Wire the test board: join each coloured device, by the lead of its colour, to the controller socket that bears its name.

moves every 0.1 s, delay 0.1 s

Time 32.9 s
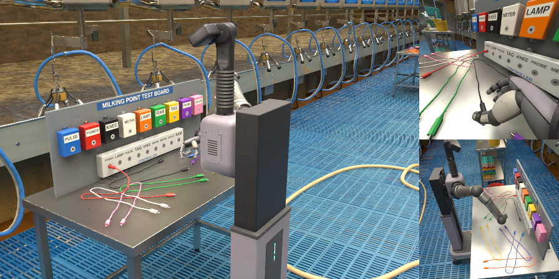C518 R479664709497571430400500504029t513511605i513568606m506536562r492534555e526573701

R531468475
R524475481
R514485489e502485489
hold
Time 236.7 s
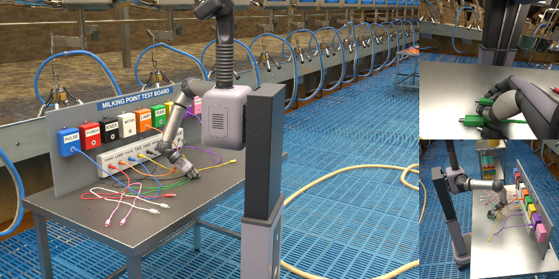C518 R487681686557578527543500410010t513523604i513554605m505537562r492534555e480584711

Rt499504500i500497500
Rt499504500
Rt499505500i500496500
Rt499504499i500498499
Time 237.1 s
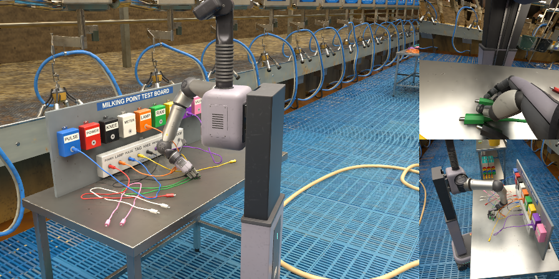C518 R487681686557578527543500410006t514525605i513552605m505537562r492534555e480584711

Rt500513496i502488496m500500498r500500499
Rt501522491i504480491m500500497r500500497
Rt501524490i504478490
Rt501524490i504478490m500500497
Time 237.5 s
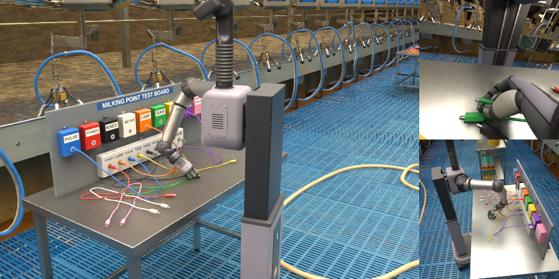C518 R487681686557578527543500410003t515528604i513550604m505537560r492534553e480584711

Rr500500498
Rt500520492i503480491m500500497r500500498
Rt500523490i503478489r500500498
R500499499m500500497r500500498
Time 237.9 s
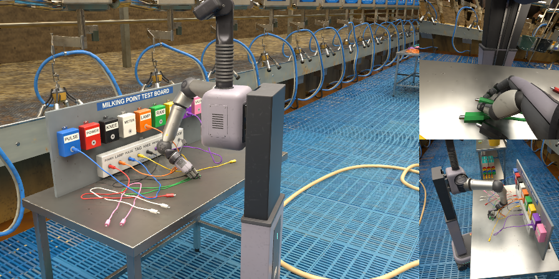C518 R487681686557578527543500410003t515528604i515550605m505537557r492534551e480584711

R500496499t501523490r500500498
R500491499t501521491i502479490m500500498r500501498
R500484499t501514495i501486495m500500498r500501498
R500479499t501509497i500491497m500501498
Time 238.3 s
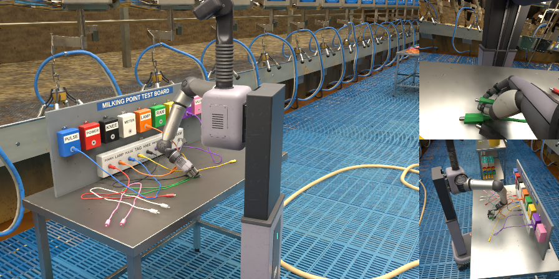C518 R487678686557578527543500410003t514528604i515550605m505537554r492535548e481582711

R501477499r500501499
R501480499i500490496
R500487499r500501499
R500494499
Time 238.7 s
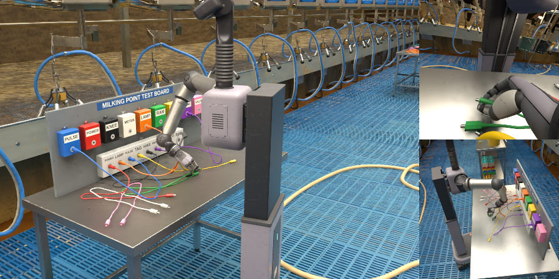C518 R487672686557578527543500410004t514527604i513550605m505538553r492536547e484577713

hold
hold
R509499506
R520499515500499500500
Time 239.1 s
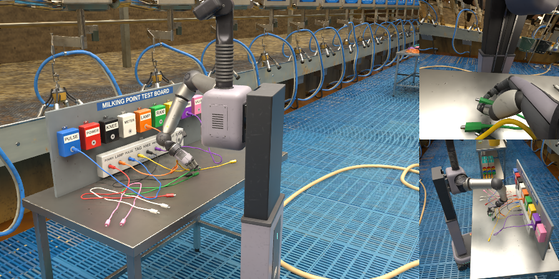C518 R489671688557578527543500410004t514527604i513550605m505538553r492536547e484576713

R534499527500498500500
R545499535500497500500
R553498541500497500500
R557498544500496500500t500513496i502488496
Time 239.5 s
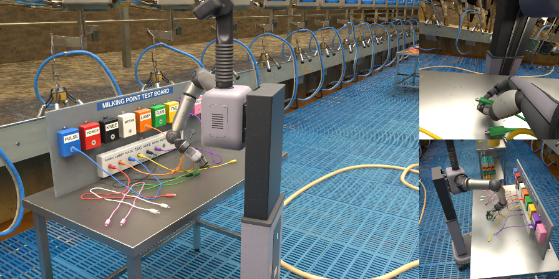C518 R502671699556578528545500411004t514527604i513550605m505538553r492536547e496573719

R558498545501496500500t501515495i503485495
R559498546501496500500t501517494i503483494
R559498546501496499500t501520493i503481492
R559498547500496499500t502522491i503479490
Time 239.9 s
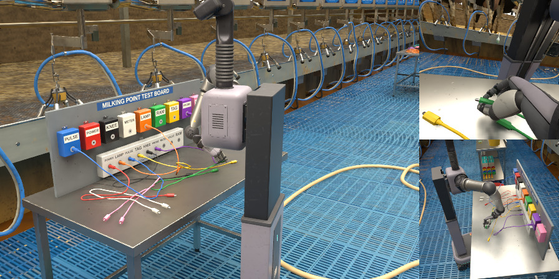C518 R523671716554578531549500413004t514528604i515550605m505538553r492536547e512570723

R559497547500496499500t502523490i503478489
R559497547501496500500
R559497548501496500500
R559497547501496499500
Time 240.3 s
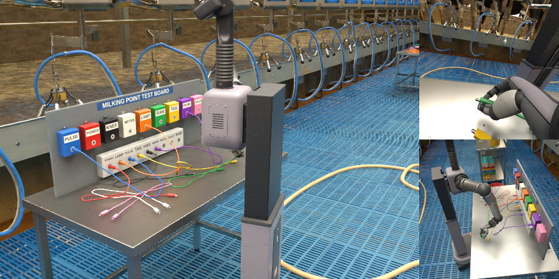C518 R545671732553578533553500415003t514528604i513550605m505538553r492536547e522567723

R555497544501496499500
R549497539
R538497531501497500500
R527498522
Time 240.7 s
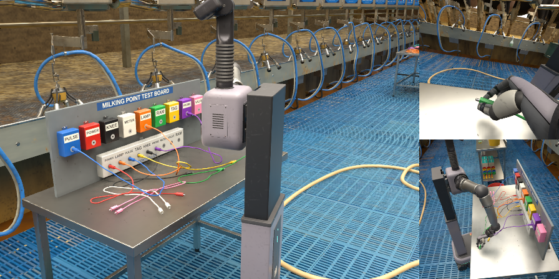C518 R564670748552578535556500417003t514528604i513550605m505538553r492536547e527569723

R515498511
Rt502516494i503484493
Rt501509497i501491496
hold
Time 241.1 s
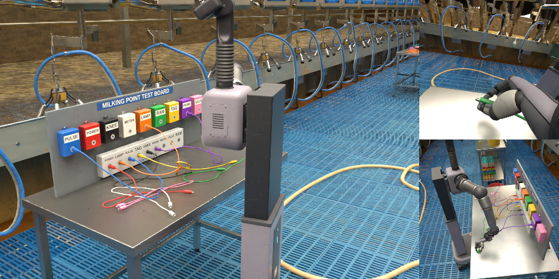C518 R567670750551578536557500418004t514528604i513550605m505538553r492536547e528570723

hold
hold
hold
R497490500501496500500
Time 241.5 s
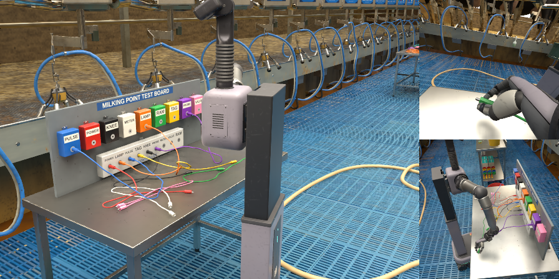C518 R567670750551578536557500418004t514527604i513550604m505538553r492536547e528570723

R493479500501491501500
R483467500502484502500
R473460500503479503500
R463457501504474505500
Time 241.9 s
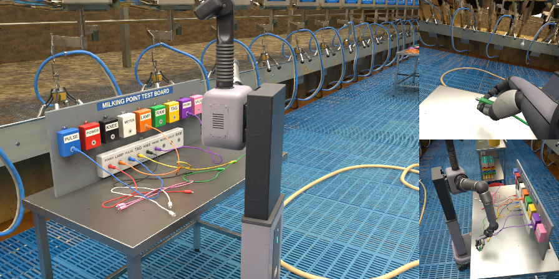C518 R562660751543578546570504429004t515527604i513550604m505538553r492536547e521558720

R457456503504472505500
R454456504503471506500
R453457504503470506500t500511497i502489497
R452459504502470507500t500510497i502490497e477461458
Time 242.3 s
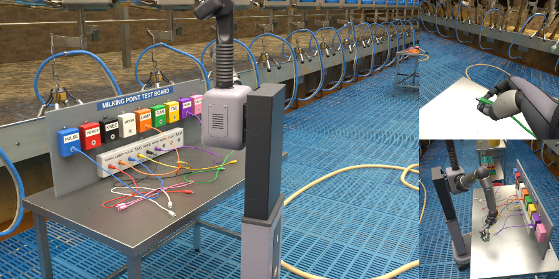C518 R545644753517578560590512458004t515527604i513550604m505538553r492536547e511541708

R451462505502469507500e476466457
R449468506501468507500e475474460
R448476507500467507500e483481467
R447487507499466507500
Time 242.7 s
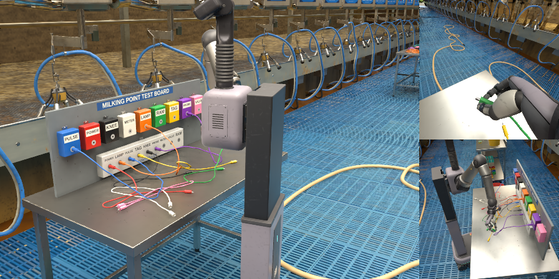C518 R523632756482577561598522502004t515527604i514550605m505538553r492536547e502530693

R446496508499466508500e517491495
R446504508498465508500t500511497i501489496e528497508
R445509509497465508500t500513496i502486495e530503516
R444514509497466507500t500516494i502484493e528510523
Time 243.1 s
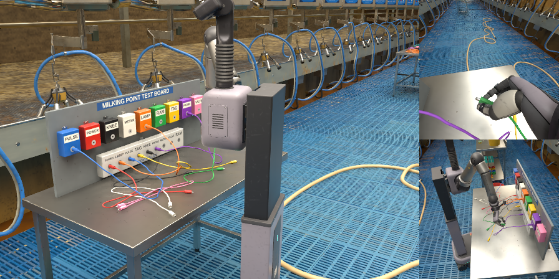C518 R502634759451575544586531541004t515527604i513550605m505538553r492536547e509529694

R445519510496467506500t501518493i504482492e526518530
R447530512496471505500t501521492i504480491e521529538
R452541515497476504500t501523490i502478489e513541544
R460553517498485503500t504523490i497478489e503552545
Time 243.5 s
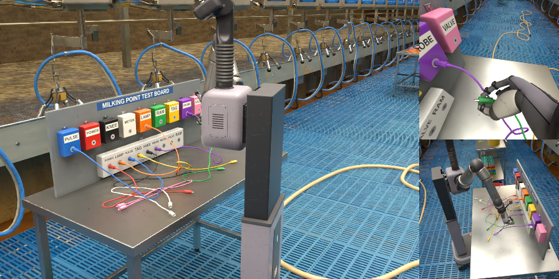C518 R485643762437574523567538564003t512528604i516549605m505538553r492536547e515538706

R467558518499492502500i502478489e494559541
R469553520500495501500t503524490i504478490e486555531
R469541522500496501500e481547521
R473525521500496501500e480533511
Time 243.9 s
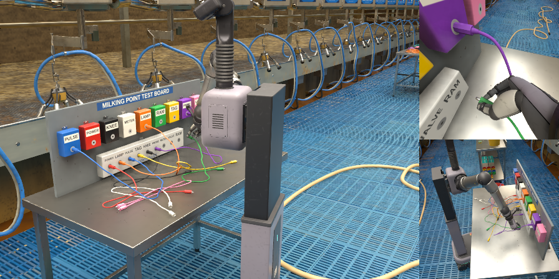C518 R471663770433573515560540570003t514528604i513549605m505538553r492536547e511556718

R479513517499496501500
R487505509
Rt501518493i503483493
R499499500t500511497i502490497
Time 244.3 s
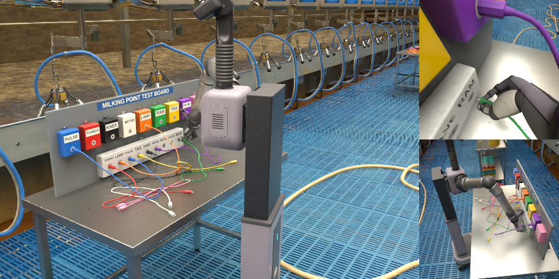C518 R467666774432572513557541571003t514528604i513550605m505538553r492536547e506562719

hold
hold
hold
R497501500503501503500
